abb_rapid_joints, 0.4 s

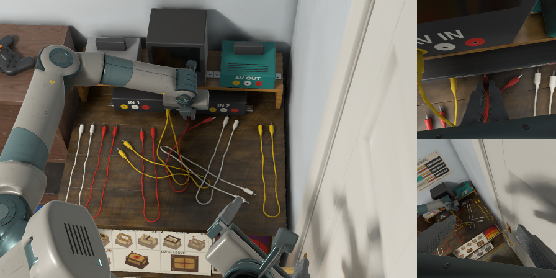R joints 34 137 30 125 -30 64 -126, 305 -222 676, 66 30 -69, 5 -93 -36, 128. L joints 88 41 -113 83 -108 64 -91, 725 364 35, 23 19 -95, 62 -78 0, 11. Torso joints 790. Base. Camera -41 -419 1527, 41 38 -83, 66 -75 -1
T_ROB_R: MoveAbsJ [34.5,136.7,30.4,125.1,-30.3,63.6,-126.4], vmax, fine, tool0;
T_ROB_R: g_MoveTo 128.0;
T_ROB_L: MoveAbsJ [87.9,40.9,-112.8,83.0,-107.9,64.3,-91.4], vmax, fine, tool0;
T_ROB_L: g_MoveTo 11.2;
Set_torso [789.8];
Set_base [0.0,0.0,0.0];

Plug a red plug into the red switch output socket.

T_ROB_R: MoveAbsJ [34.3,136.9,30.4,125.1,-30.3,63.4,-126.4], vmax, fine, tool0;
T_ROB_L: MoveAbsJ [87.5,40.5,-112.4,80.0,-106.6,63.6,-94.2], vmax, fine, tool0;
T_ROB_L: g_MoveTo 0.2;
